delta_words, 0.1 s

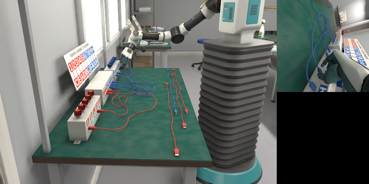R -118 450 1731, -52 85 -5, 10 1 -100, 8, tips 15 31 124, 16 63 125, 6 44 73, -10 41 66, -21 39 59. Base. Camera 507, 0 35 94, 100 1 0

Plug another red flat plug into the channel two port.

R right 8 up 21 near 1 cw 2 tipright 1 open 1t500498500i500500500m500500500r500500500l500500500 B500500500
